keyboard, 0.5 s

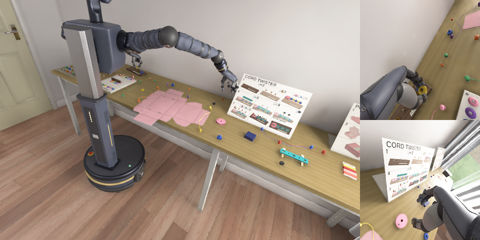R 339 491 1032, 0 100 0, 98 0 -20, 42, tips 15 18 124, 24 76 125, 7 75 125, -10 40 66, -21 39 59. L -348 617 1646, 0 100 0, -91 0 -41, 18, tips 15 -29 124, 24 -62 125, 7 -63 125, -10 -41 61, -21 -40 55. Base. Camera 723, 5 59 81, 100 -8 0

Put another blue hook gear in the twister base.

R> a11 f63 s127 L> d4 w51 q12 x15
